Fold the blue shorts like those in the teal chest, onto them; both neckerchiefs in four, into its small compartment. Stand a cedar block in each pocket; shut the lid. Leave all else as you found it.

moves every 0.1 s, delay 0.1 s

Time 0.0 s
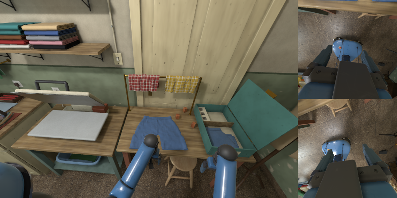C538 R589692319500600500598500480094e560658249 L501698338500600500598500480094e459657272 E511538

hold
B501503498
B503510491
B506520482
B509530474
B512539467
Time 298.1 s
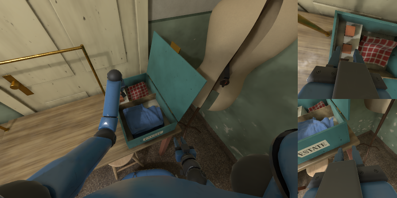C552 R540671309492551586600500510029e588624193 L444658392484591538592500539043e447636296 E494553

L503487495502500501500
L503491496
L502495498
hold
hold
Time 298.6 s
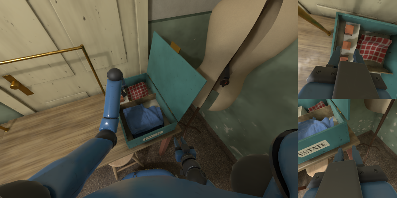C552 R540671309492551586600500510029e588624193 L445654390483590540592500539043e448637296 E494553

hold
L505490499504500501500
L511479498507500503497
L517468497510500504500
L522461497512500505500
L525458498513500506500
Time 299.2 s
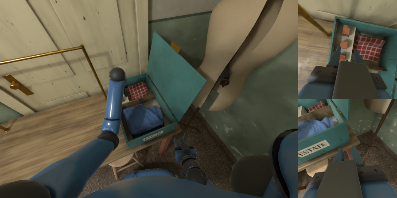C552 R540671309492551586600500510029e588624193 L450643389479584550592500539040e452638294 E494553

L526458499513500505500
L526458500510500504500
L527458501507500503500
L528459502506500503497
L529460502506500503500
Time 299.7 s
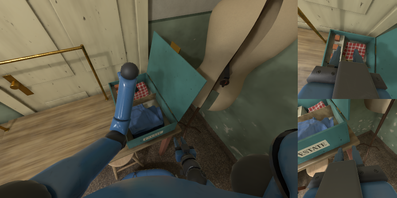C552 R540671309492551586600500510029e588624193 L465620389473571565592500539040e463633297 E494553

L530461502506500503500
L531461502506500502496
L531462502506500502500
L532463502505500503500
L533462501502500503500
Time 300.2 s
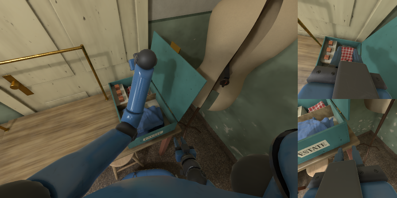C552 R540671309492551586600500510029e588624193 L482599390469562573592500539036e477622302 E494553

L534461501499500502500
L534460501498500503500
L535461500498501503496
L536465500498501503500
L537471500497500503500
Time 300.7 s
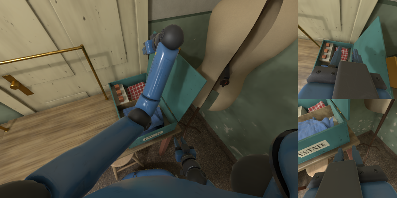C552 R540671309492551586600500510029e588624193 L501577390466561571592506538036e492601307 E494553

L539480501497500503500
L542489502497500502500
L544496502497500503500
L545499502497500503500
L538500502497500502500
